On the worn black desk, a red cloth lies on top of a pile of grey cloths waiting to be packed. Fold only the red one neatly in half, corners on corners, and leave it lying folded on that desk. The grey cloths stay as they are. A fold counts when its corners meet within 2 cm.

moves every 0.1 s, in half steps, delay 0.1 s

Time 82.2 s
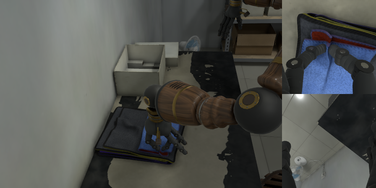C535 R616656607500600500418500442126t500425645i523574647m500574647r477574647e665596537 L503683422503600500401503511001t500508645i523410640m500490648r477413641e555594362

hold
Lr500503502
Lr500503502
Lr500502501
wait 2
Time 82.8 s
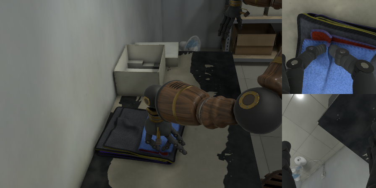C535 R616656607500600500418500442126t500425645i523574647m500574647r477574647e665596537 L503683422503600500401503511001t500508645i523411640m500490648r477418643e555594362

Lr500501500
hold
Lr500502501
Lr500503501
hold
Lr500503501
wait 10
L502500498t500478487i500499499m500536477r500499500
L504500498t500492494i500495496m500521488r500491495
L504502500t500511499i500490492m500496497r500486492
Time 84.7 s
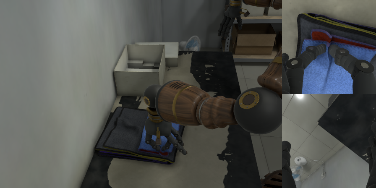C535 R616656607500600500418500442126t500425645i523574647m500574647r477574647e665596537 L504683422503600500401503511001t500508645i523411640m500490648r477421645e555594362

L506502500t500520500i500487490m500483499r500486492
L506500500t500521501i500490492m500480500r500487491
L504500498t500519500m500481501r500489491
L504500498t500514500m500486501r500491493
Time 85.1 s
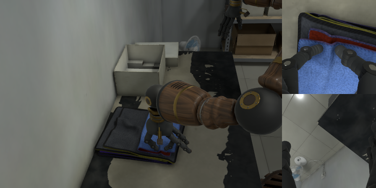C535 R616656607500600500418500442126t500425645i523574647m500574647r477574647e665596537 L505683422503600500401503511025t500522644i523399630m500479646r477406636e555594361

L504500500t500511500
L504500500t500505500m500497500
L504500500t500491499i500501500m500514497r500502502
L504500500t500481496i500503503m500528492r500505504
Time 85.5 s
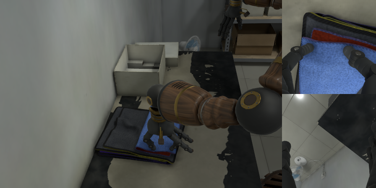C535 R616656607500600500418500442126t500425645i523574647m500574647r477574647e665596537 L506683422503600500401503511048t500533644i523399631m500468646r477397629e555593361

L504500500t500473492i500505504m500537486r500508506
Lt500479494i500506505m500525491r500506505
Lt500489498i500507505m500508499r500506505
L502496498t500495500i500507505m500501502r500507505
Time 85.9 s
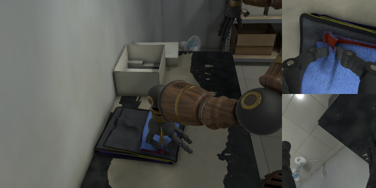C535 R616656607500600500418500442126t500425645i523574647m500574647r477574647e665596537 L506683422503600500401503511004t500515641i523406636m500494639r477404635e556593361

L502490498t500497501i500505504m500498503
L500484500t500498501i500505503m500497503r500506504
L500482500t500499501i500501500m500496503r500505503
L500488500i500496497r500503501
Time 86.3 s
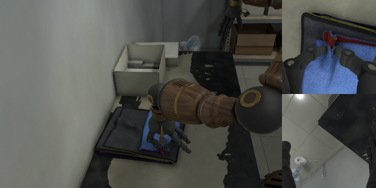C535 R616656607500600500418500442126t500425645i523574647m500574647r477574647e665596537 L506681422503600500401503511007t500515643i523414642m500490643r477412640e554590359

Lt500500501i500491494m500498502r500499499
Li500489493m500498501r500496497
Li500491493r500494496
Li500493494r500493495
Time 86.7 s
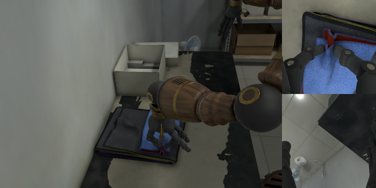C535 R616656607500600500418500442126t500425645i523574647m500574647r477574647e665596537 L506680422503600500401503511011t500515644i523408638m500487646r477412639e554590359

Li500496497r500493495
Lt500498500m500502500r500494496
Lt500491497i500501501m500513495r500498499
Lt500483493m500524488r500504503
